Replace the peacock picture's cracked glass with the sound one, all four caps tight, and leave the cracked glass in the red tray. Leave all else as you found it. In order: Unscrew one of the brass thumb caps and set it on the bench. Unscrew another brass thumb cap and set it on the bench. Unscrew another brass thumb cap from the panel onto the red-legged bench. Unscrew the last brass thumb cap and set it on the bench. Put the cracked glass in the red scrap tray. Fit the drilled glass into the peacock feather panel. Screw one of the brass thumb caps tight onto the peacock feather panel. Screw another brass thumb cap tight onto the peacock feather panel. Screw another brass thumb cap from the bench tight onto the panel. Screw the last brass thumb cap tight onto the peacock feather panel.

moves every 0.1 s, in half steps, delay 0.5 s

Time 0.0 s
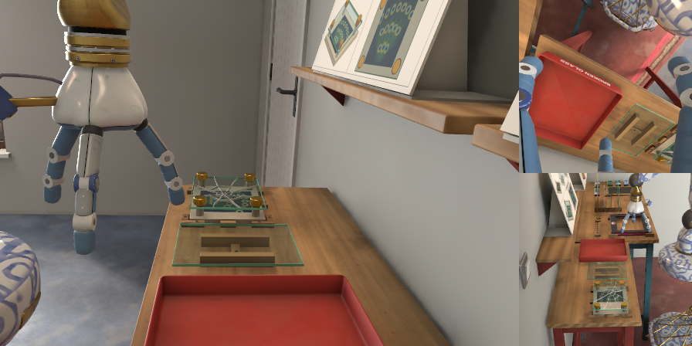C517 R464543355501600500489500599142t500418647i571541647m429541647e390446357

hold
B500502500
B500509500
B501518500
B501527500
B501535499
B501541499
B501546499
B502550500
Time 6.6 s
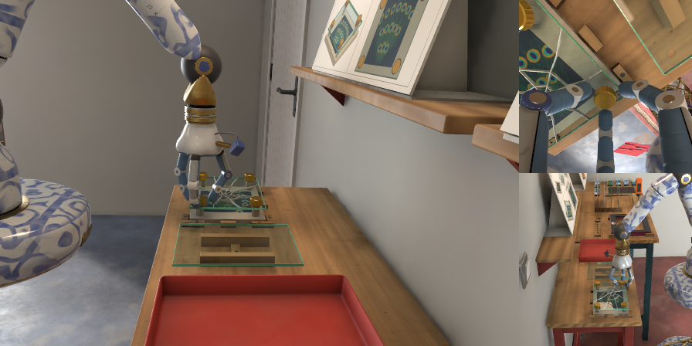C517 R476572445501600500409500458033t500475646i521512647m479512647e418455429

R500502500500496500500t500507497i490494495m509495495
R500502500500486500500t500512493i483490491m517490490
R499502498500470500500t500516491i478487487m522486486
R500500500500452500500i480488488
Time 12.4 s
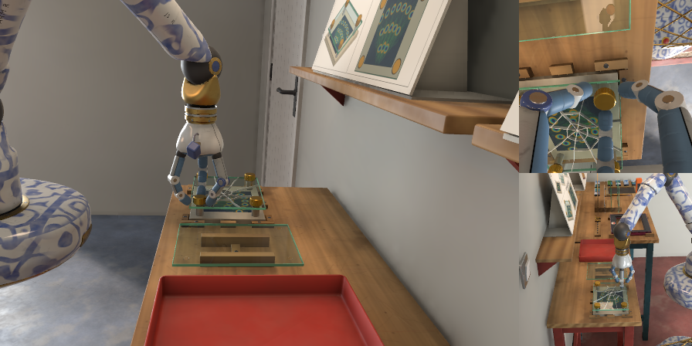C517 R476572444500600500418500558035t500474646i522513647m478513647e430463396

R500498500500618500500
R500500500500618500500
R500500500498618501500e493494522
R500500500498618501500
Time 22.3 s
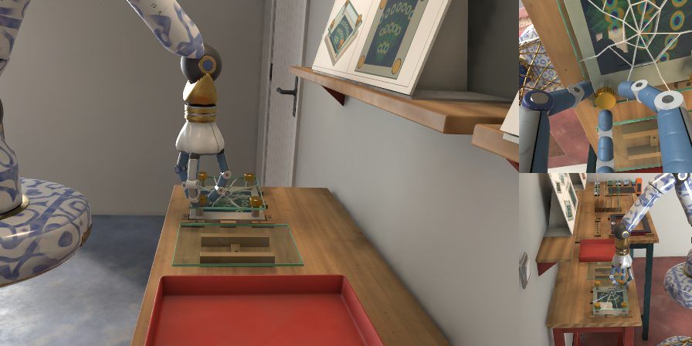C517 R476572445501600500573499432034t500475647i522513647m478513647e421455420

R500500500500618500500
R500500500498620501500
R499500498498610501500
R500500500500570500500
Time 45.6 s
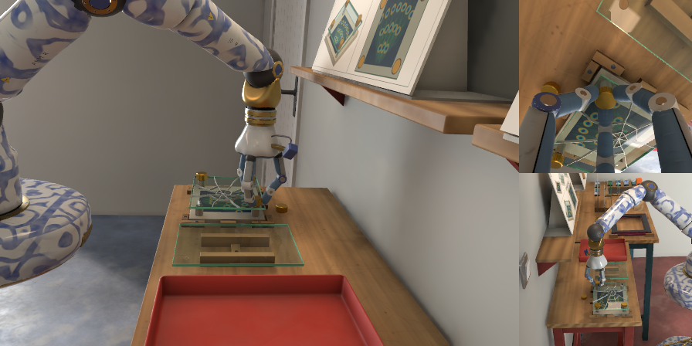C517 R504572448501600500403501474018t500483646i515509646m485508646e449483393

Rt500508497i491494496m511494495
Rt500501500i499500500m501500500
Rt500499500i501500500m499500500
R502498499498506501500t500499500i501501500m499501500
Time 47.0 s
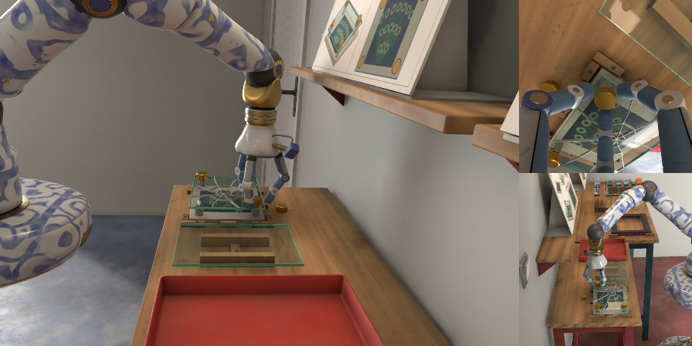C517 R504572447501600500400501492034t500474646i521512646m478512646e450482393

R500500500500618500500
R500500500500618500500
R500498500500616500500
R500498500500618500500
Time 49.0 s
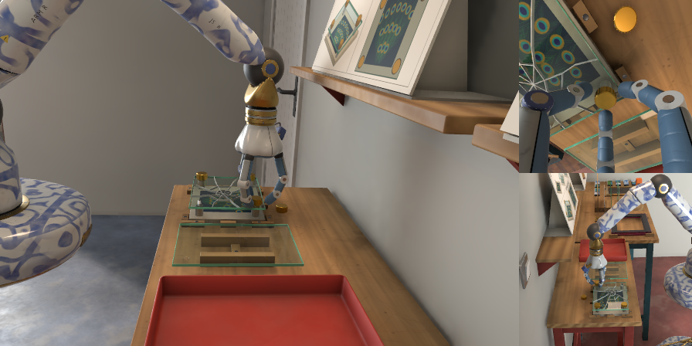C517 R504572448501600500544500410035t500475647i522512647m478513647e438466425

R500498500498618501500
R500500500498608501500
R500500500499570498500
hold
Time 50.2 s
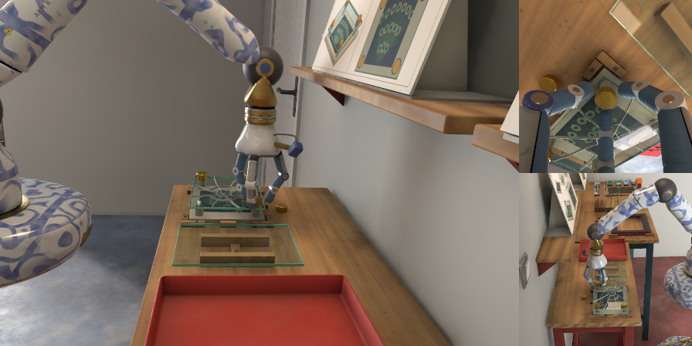C517 R504572448501600500405501470035t500475647i522512647m478513647e434467438

R500500500500472500500t500505498i496498498m505497498
R500502500500446500500t500511495i488493494m513493493
R500502500500418500500t500517492i482489489m520489488
R499500498500396500500t500518491i480488487m521488486
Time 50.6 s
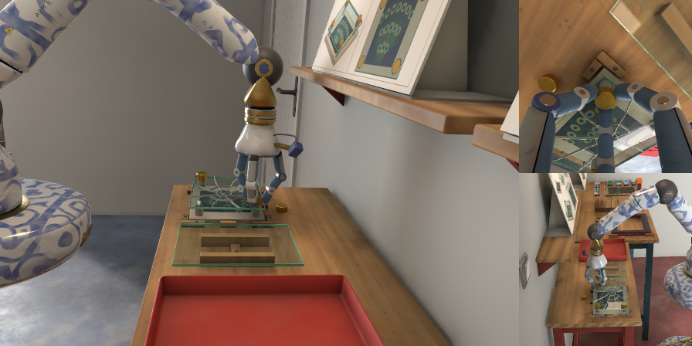C517 R504572448501600500405501470023t500481647i517510647m483510647e434467441

R499500498500384500500
R499500498500380500500m520488487
R500500500500382500500
R500500500500382500500
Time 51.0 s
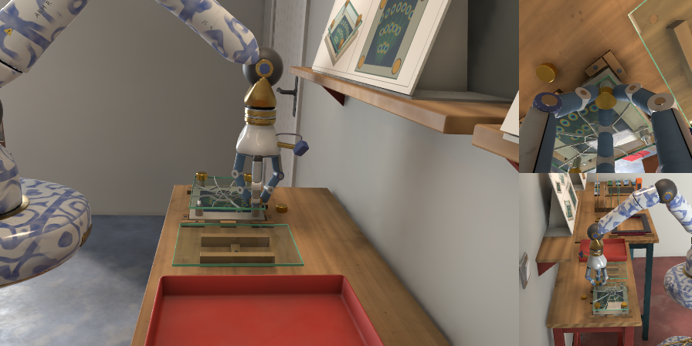C517 R504572448501600500417501445019t500483647i515509647m485509647e434467440

R499500498500382500500
R499500498500382500500
R499500498500384500500
R500500500500382500500
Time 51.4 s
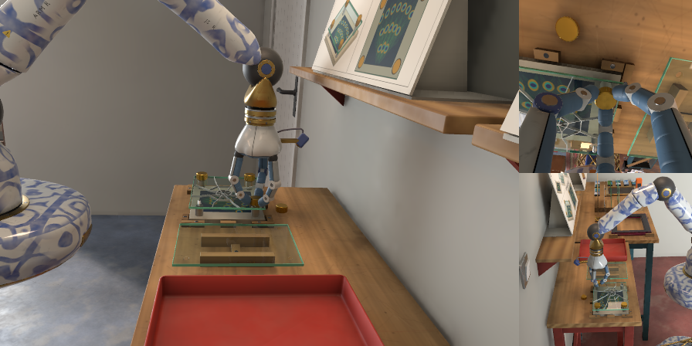C517 R504572448501600500486500401018t500483647i515509646m485509647e436466434

R500500500500382500500
R500500500500384500500
R500500500500382500500e513506465
R500500500500380500500
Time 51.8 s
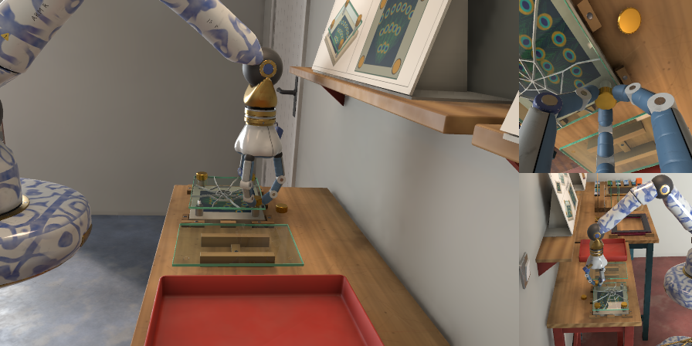C517 R504572448501600500566499425018t500483647i515509646m485509647e437466429

R502500499500382500500i482487488
R500500500498382501500
R500500500500384500500
R500500500501382502500
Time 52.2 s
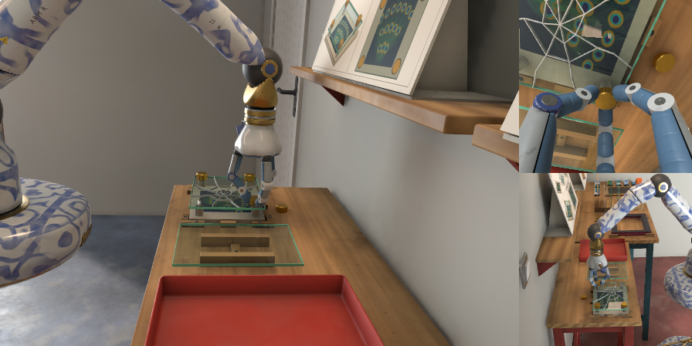C517 R504572448501600500600499502018t500483647i515509646m485509647e439467423

R500500500500382500500
R500500500500382500500
R500500500500384500500
R500500500500382500500
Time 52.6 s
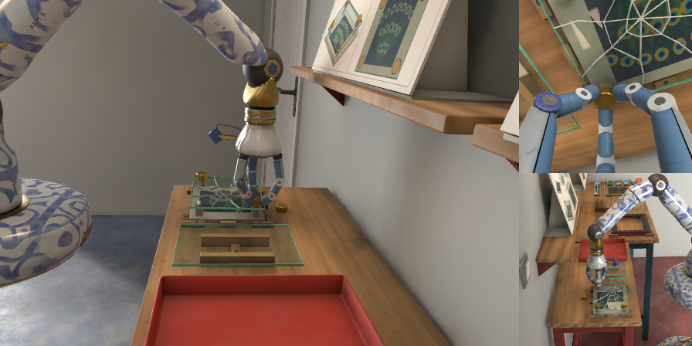C517 R504572447501600499563500577018t500483647i515508646m485509647e441468416

R500500500500382500500e513520462
R499500498501382502500
R499500498501382502500
R497500499500382500500
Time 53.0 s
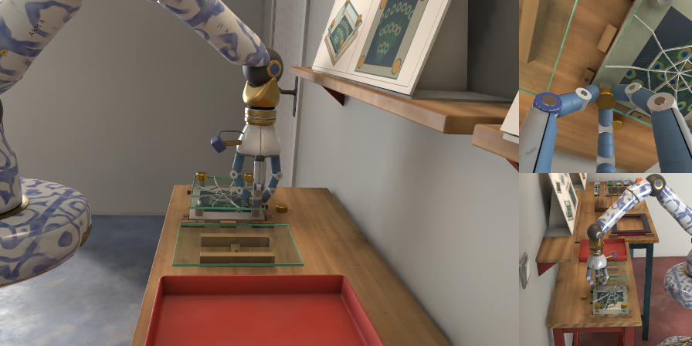C517 R504572447501600500483500598018t500483647i515508646m485509646e443470410

R497500499500384500500e513528465
R498500501500382500500
R499500498500382500500
R499500498500390500500
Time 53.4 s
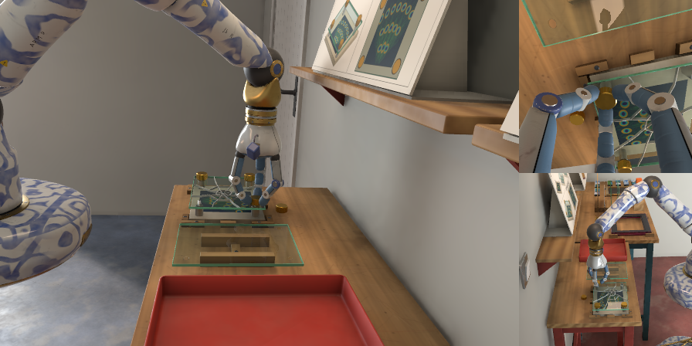C517 R504572447500600500414500550018t500483647i515508646m485509647e446474403

R499500498501430502500
R499500498501474502500
hold
hold
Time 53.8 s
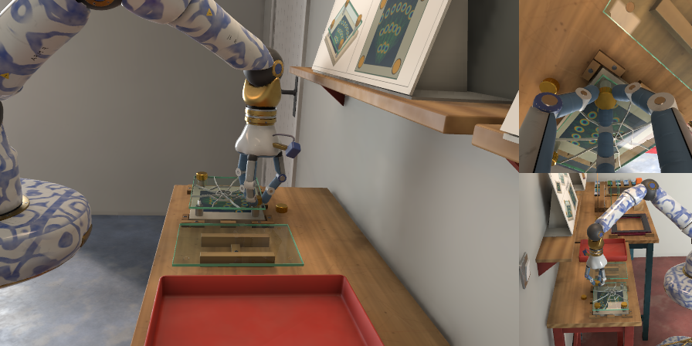C517 R504572447501600500406501467018t500483647i515508646m485509646e448480396

Rt500513494i485491492m515491492
Rt500504499i495497498m505497498
R500498500500504500500t500499500i501500500m499500500
R500498500500508500500t500499500i501501500m499501500e502502499
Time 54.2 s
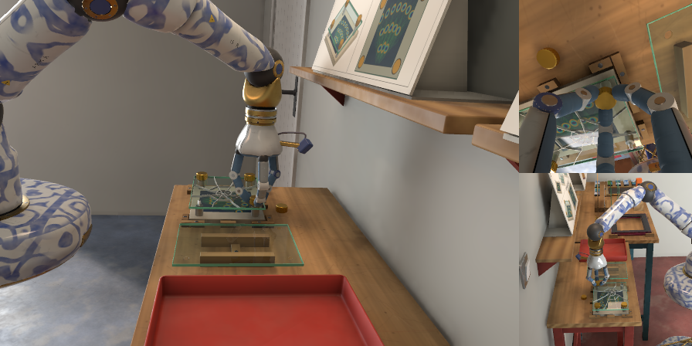C517 R504572447501600500428500431018t500483647i515508646m485509646e450483392

R500500500500528500500t500499499i501501499m499501499e499498503
R500500500500554500500t500498499i502501499m498501499
R498500501500584500500t500494500i505503500m495502500
R498498501498608501500t500493500m494503500
R500498500498618501500t500496500m496502500
R500498500500620500500
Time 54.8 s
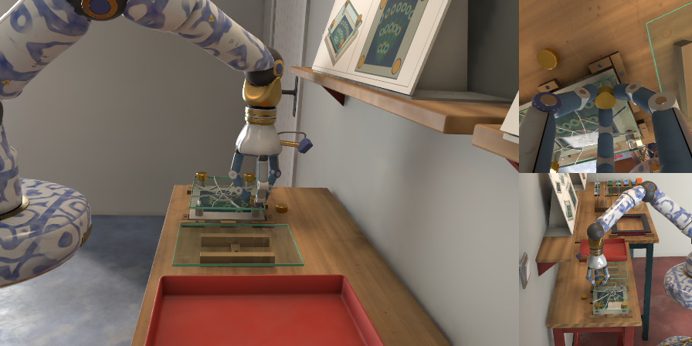C517 R504572447501600500426501433022t500481647i517509647m483510647e450483392

R500500500500618500500i501501500e488478525
R500500500500618500500
R500500500500618500500
R500498500500620500500
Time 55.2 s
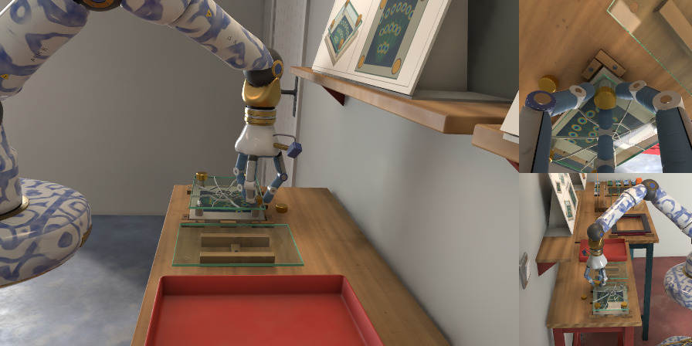C517 R504572447500600500401500483031t500476647i520511646m480512647e448480396

R500498500498618501500
R500498500498620501500
R500500500500618500500e491488526
R500500500499620498500
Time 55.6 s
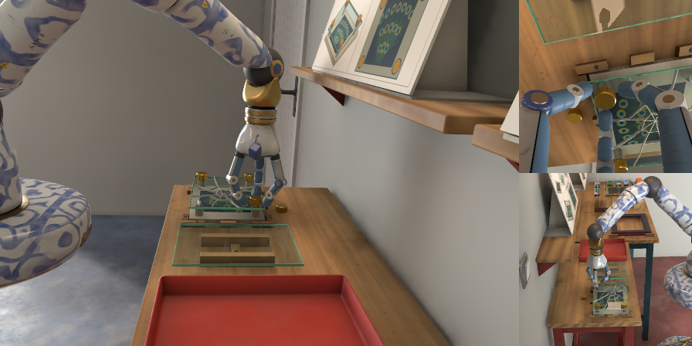C517 R504572447500600500424500565035t500474647i522512646m478513646e445474402

R499500498500620500500
R500498500500618500500
R499498498500618500500
R500500500500618500500
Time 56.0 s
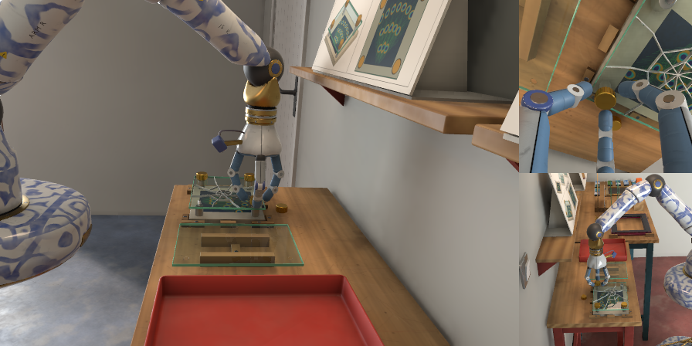C517 R504572448500600500501500600035t500474647i522512646m478513646e443471410

R500500500500618500500
R500500500500618500500
R500498500500620500500
R500498500500618500500e494498523
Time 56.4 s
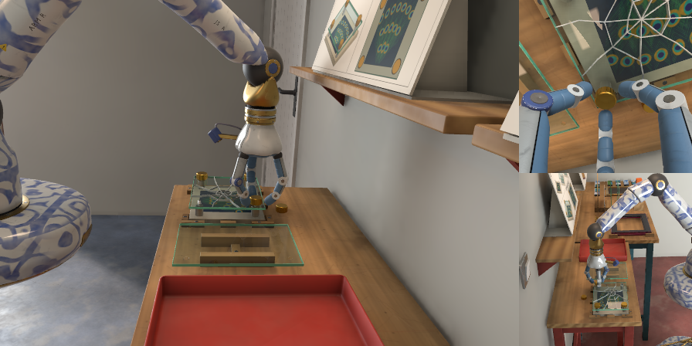C517 R504572447501600500577499563035t500474647i522512646m478513646e441468416

R500500500500618500500
R500500500500620500500
R500500500500620500500
R500500500500618500500
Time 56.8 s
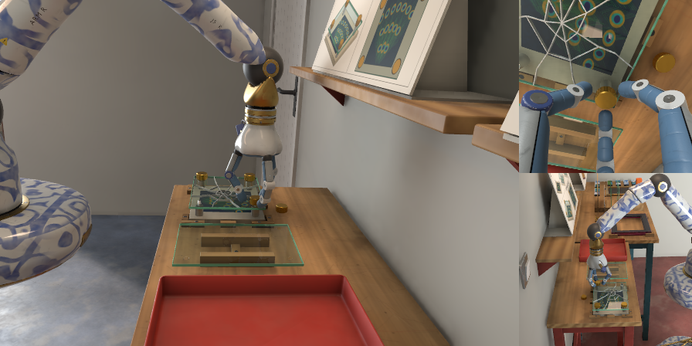C517 R504572447501600500598499481035t500474647i522512646m478513646e439467422

R500500500498618501500
R498498501498618501500
R500498500500618500500
R499500498499620498500
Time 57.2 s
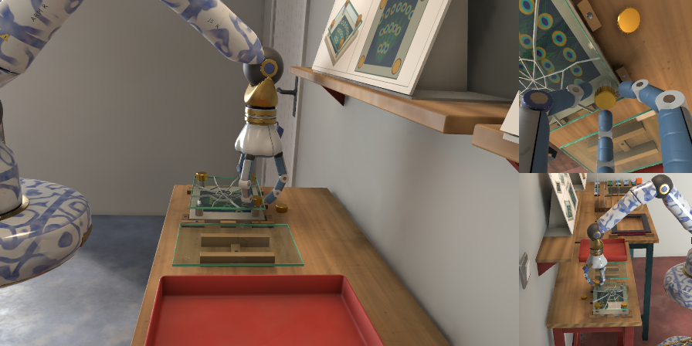C517 R504572448501600500548500412035t500474647i522512646m478513646e437466428

R500500500499618498500e494502523
R498500501500610500500e493506533
R499500498500570500500
R501500502500526500500
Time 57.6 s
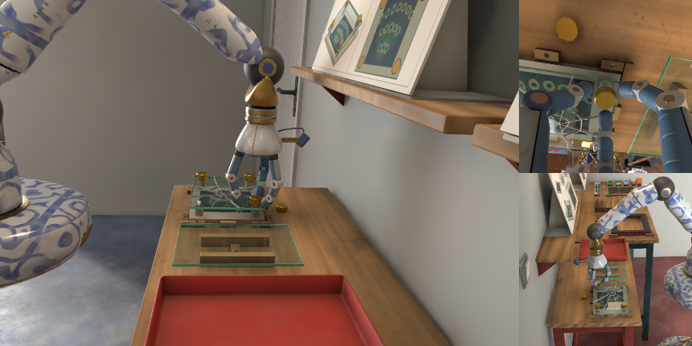C517 R504572448500600500475500403035t500474647i522512646m478513646e436466434

hold
hold
Rt500503500i498499500m502499500
Rt500505500i496498500m504498500e498502511
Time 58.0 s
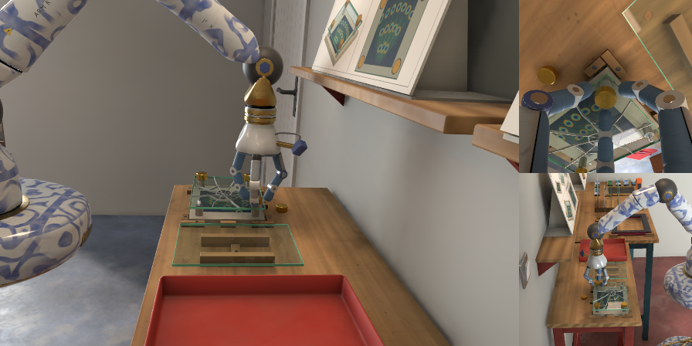C517 R504571447501600500406501465035t500474647i522512646m478513646e434467440

R499500498t500505500i496498500
R499500498500498500500t500505500i496498500m504498500e496504512
Rt500505500i496498500m504498500e498504508
R500500500500494500500t500505500i496498500m504498500
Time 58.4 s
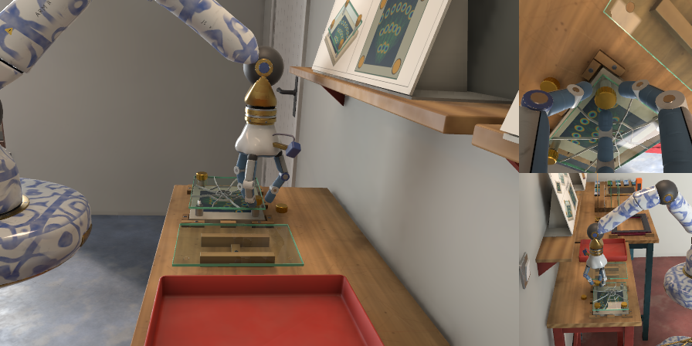C517 R504571448501600500403501477035t500474647i522512646m478513646e434467442

R500500500500474500500t500500499i496498500m504498500
R500500500500446500500t500502499i499499500m501499500
R500500500500416500500t500508497i492495496m508495496
R500500500500394500500t500515494i485491491m516492491
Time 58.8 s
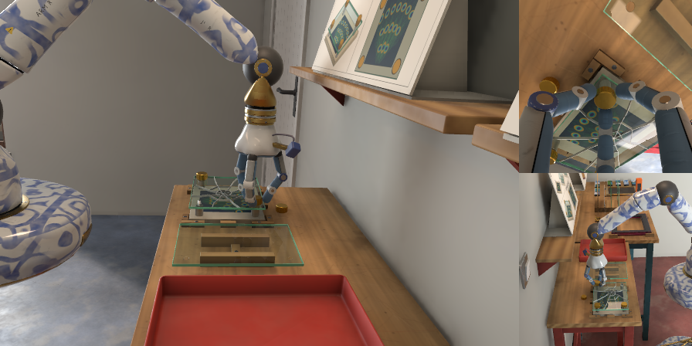C517 R504572447501600500403501476026t500480647i519511647m481511646e433468444

R499500498500384500500t500518491i480488487m521489487
R499500498500382500500i481488488
R499500498500382500500
R499498498500382500500m519490489
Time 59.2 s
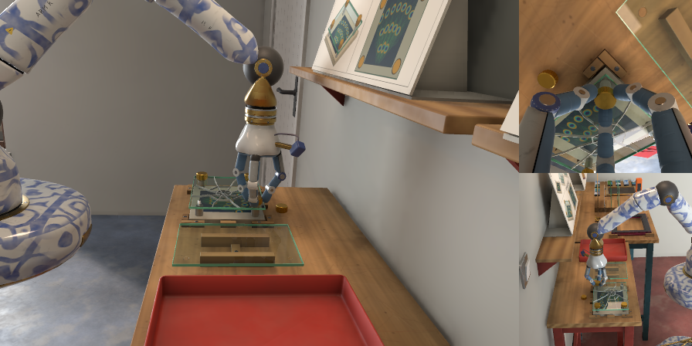C517 R504572448501600500407501463022t500481647i516510647m483509647e434468443

R499498498500382500500
R499500498500382500500
R499500498500382500500
R499498498500382500500
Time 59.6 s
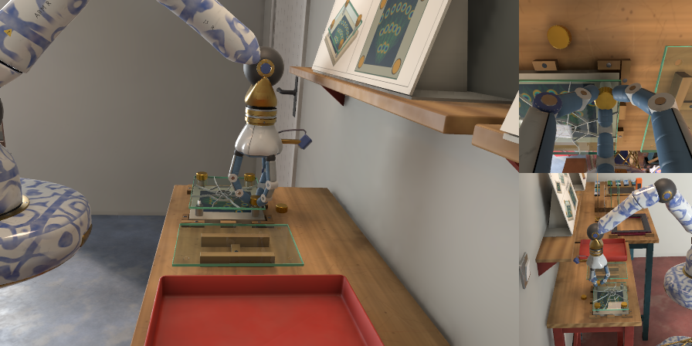C517 R504572448501600500470500405018t500483646i515509646m485509646e435467437

R499498498501382502500
R501500497501382502500
R499500498500382500500
R500498500500382500500e510504465
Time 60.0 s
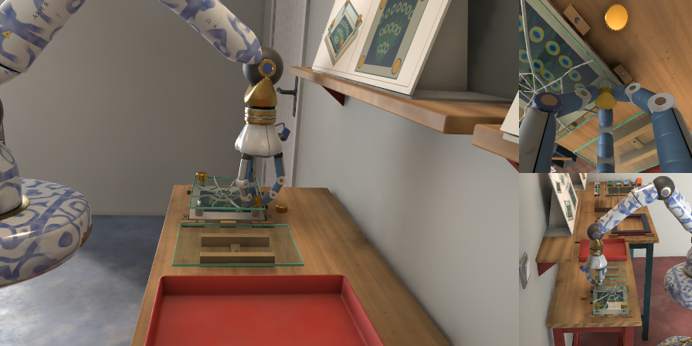C517 R504572448501600500552499415018t500483646i515509646m485509646e436466432

R500500500500382500500
R502500499500382500500
R500500500500382500500
R500500500500382500500
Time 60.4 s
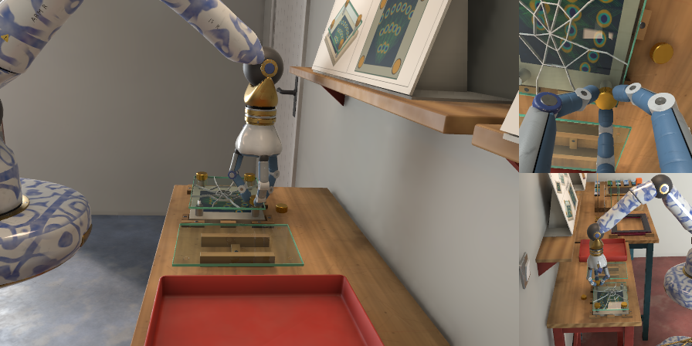C517 R504572448501600500599499485018t500483646i515509646m485509646e438466426

R500498500500382500500
R500500500500384500500
R500500500501382502500
R500500500500380500500
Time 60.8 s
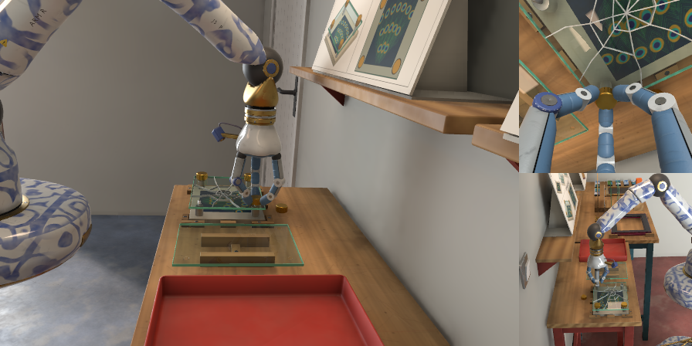C517 R504572447501600500575499566018t500483646i515509646m485509646e440467419

R500500500500380500500t500516492i482487488m519489488
R497500499500382500500
R499500498500384500500
R497500499500382500500
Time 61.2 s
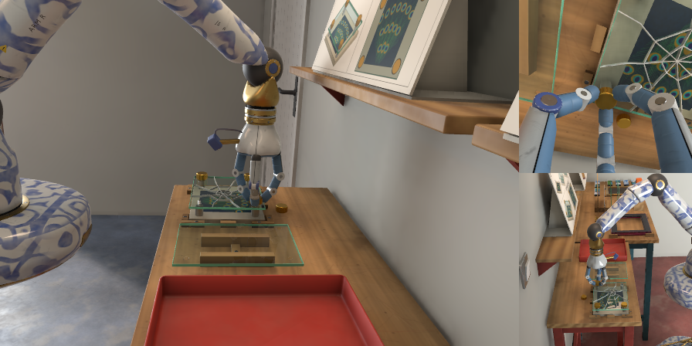C517 R504572447501600500499500600018t500483646i515509646m485509646e442469413

R498500501500382500500e517528457
R498500501500380500500
R499500498501382502500
R499500498500390500500
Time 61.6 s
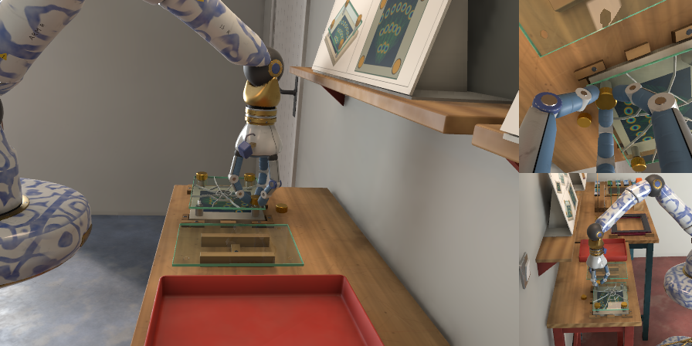C517 R504572447501600500423501564018t500483646i515509646m485509646e444472406

R499500498500430500500
hold
hold
Rm518489489
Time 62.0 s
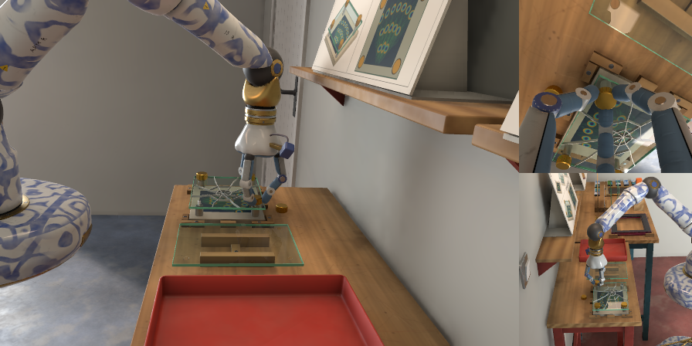C517 R504572447501600500402501482018t500483646i515508646m485509646e447477399

Rt500512494i486491492m514491492
Rt500504498i495497498m505497498
R499498498t500499500i501500500m500501500
R500498500t500499500i501501500m499501500
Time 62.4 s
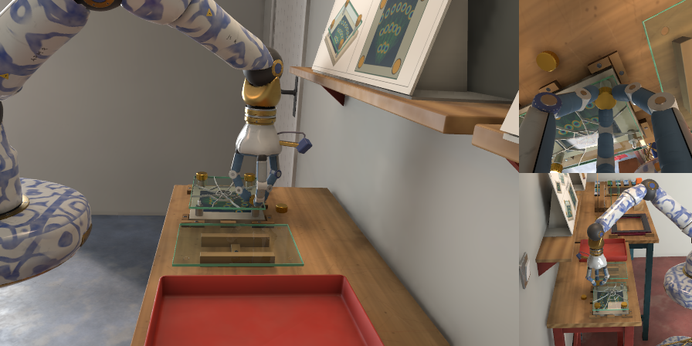C517 R504572447501600500424501435018t500483646i515508646m485509646e448480395

R500498500500506500500t500499500i501501500m499501500
R500498500500528500500t500499500i502501500m498501500
R500498500500554500500t500494500i504503500m495503500
R500500500500584500500t500494499i504503500m495503500
R500500500500608500500
R498500501500618500500t500499500i502502500m498501500e489480527
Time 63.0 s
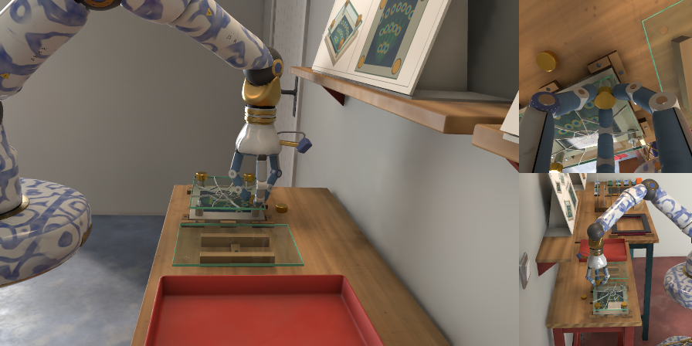C517 R504572447501600500423500436023t500480647i517509646m484510646e448480395

R500498500500618500500
R500498500500618500500
R500498500500620500500
R500500500500620500500
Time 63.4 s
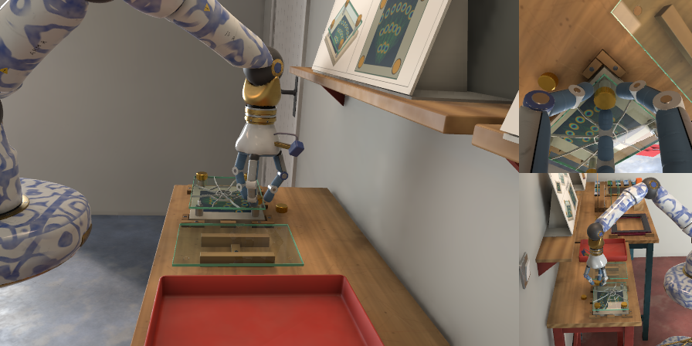C517 R504572447501600500402501478032t500475646i520511646m479512646e447478398

R500500500500618500500
R500500500500618500500
R500498500498618501500
R500498500500618500500
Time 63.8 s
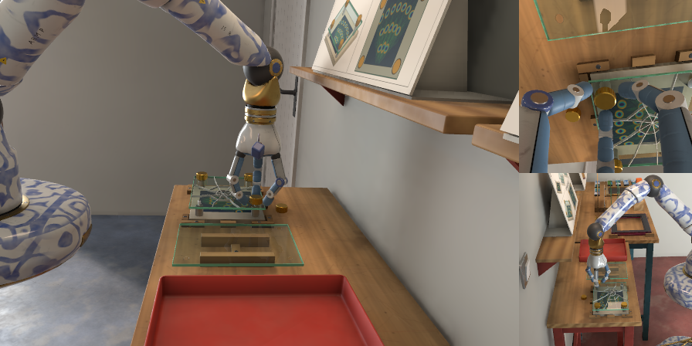C517 R504571447501600500414501551035t500475647i522513646m478513646e445473404

R500498500500620500500
R499500498500620500500
R500500500500618500500
R500500500500618500500e494496523
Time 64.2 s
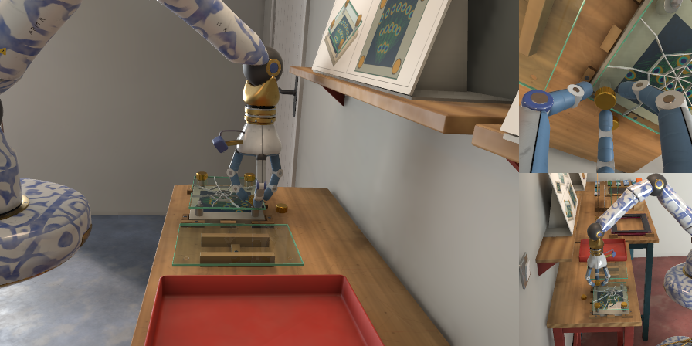C517 R504571447501600500495500600035t500475647i522513646m478513646e442470411

R500500500500620500500
R500500500500620500500
R500498500500618500500
R500498500500618500500
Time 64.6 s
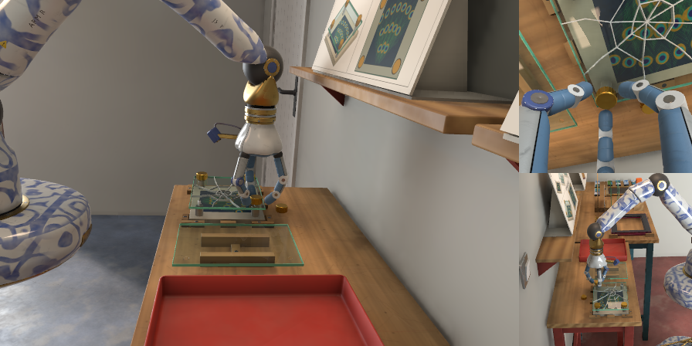C517 R504571447501600500574499568035t500475647i522513646m478513646e440467418

R500498500500618500500
R500500500500618500500
R500500500500618500500
R499500498500618500500
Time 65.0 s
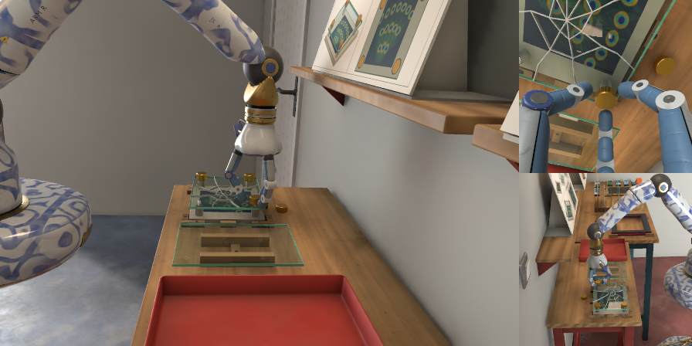C517 R504571447501600500599499487035t500475647i522513646m478513646e438466423

R498500501500620500500
R498500501500620500500
R500500500498620501500
R500498500498618501500e494504523
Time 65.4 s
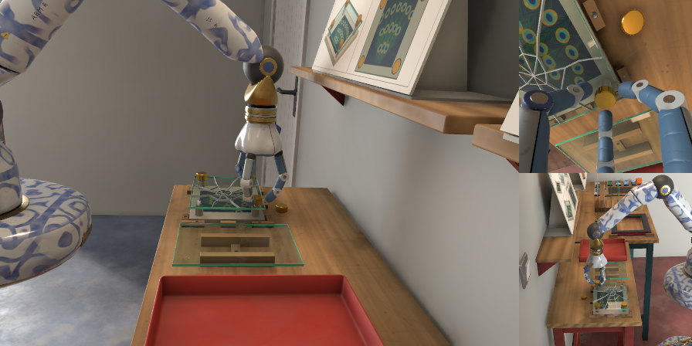C517 R504571448501600500563500422035t500475647i522513646m478513646e437466430

R500498500500618500500
R499500498499618498500
R500500500500610500500e492510542
R500500500500572500500
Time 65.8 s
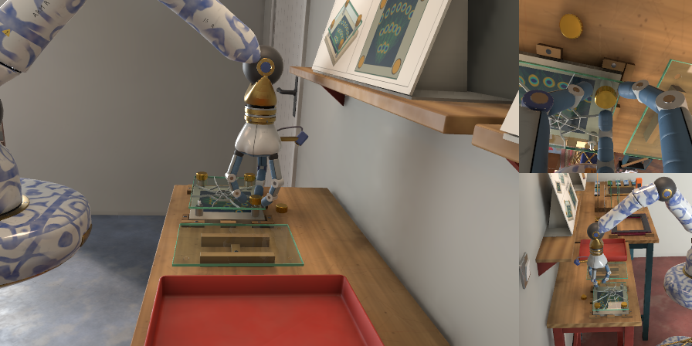C517 R504571448501600500470501405035t500475647i522513646m478513646e435466436

hold
hold
R500500500
Rt500503500i498499500m502499500
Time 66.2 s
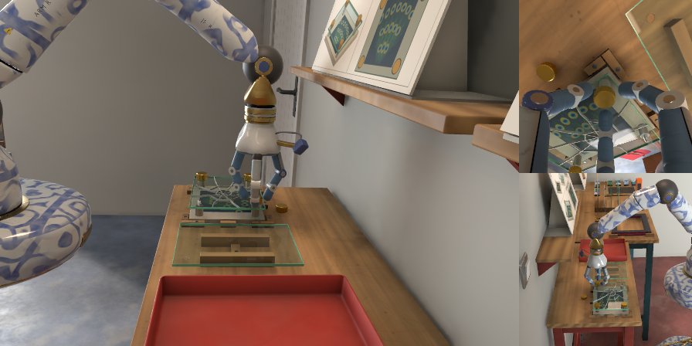C517 R504571447501600500412501452035t500475647i522513646m478513646e433467441

Rt500505500i496498500m504498500
R502500499t500505500e499504513
Rt500505500i496498500m504498500e498506516
Rt500505500i496498500m504498500
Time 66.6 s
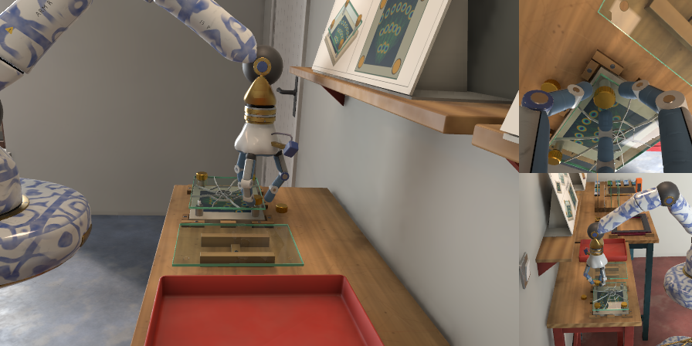C517 R504571447501600500402501482035t500475647i522513646m478513646e433468445

R500500500500498500500t500505500i496498500m504498500
R500500500500494500500t500500499i496497500m504498500
R500500500500472500500t500502499i499499500m501499500
R500500500500446500500t500508497i492495496m508495496
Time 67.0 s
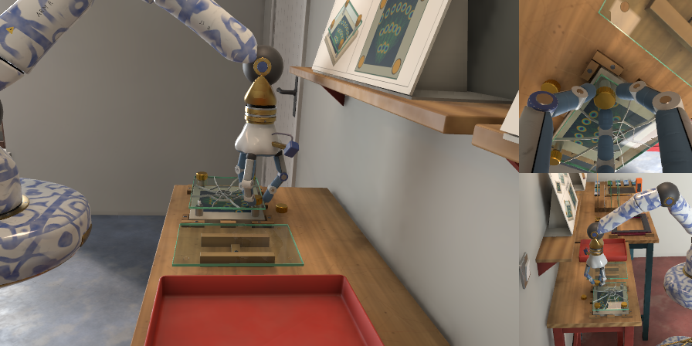C517 R504571447501600500402501481027t500480647i519511646m481511646e433468446

R500502500500416500500t500515494i485491491m515491491
R500502500500394500500t500518491i481488487m521489487
R499500498500386500500m520489488
R499500498500382500500i482488489
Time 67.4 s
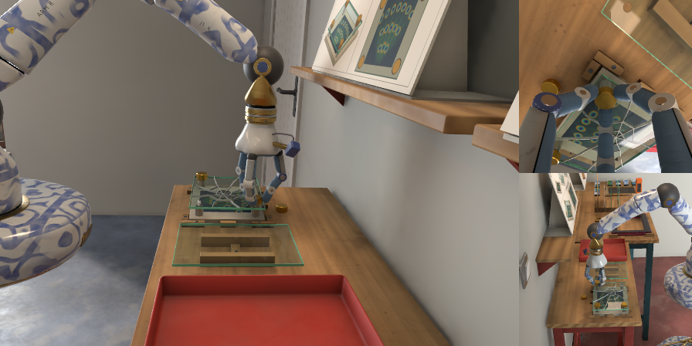C517 R504571448501600500403501477022t500481647i516510647m483510647e433469447

R499500498500382500500
R499498498500382500500
R499498498500382500500
R499500498500382500500
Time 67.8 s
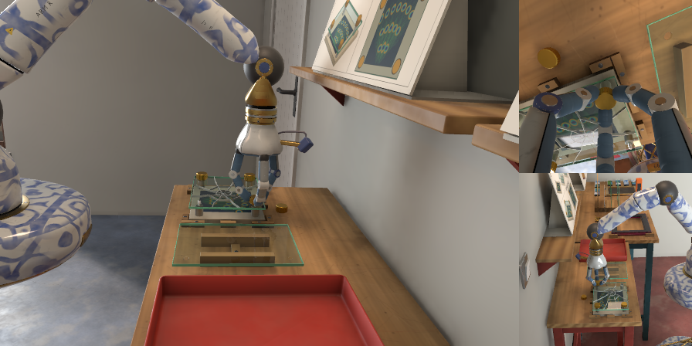C517 R504571448501600500436500423018t500483646i514509646m484509646e434468443

R501500497500382500500
R501500497500382500500
R501500497500382500500
R501500497500382500500
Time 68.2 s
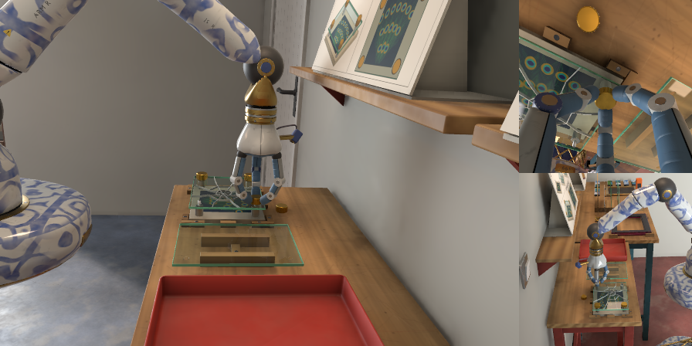C517 R504571448501600500518500402018t500483646i515509646m484509646e435467437

R501500497500380500500
R501500497500380500500
R502500499498382501500
R502500499498382501500
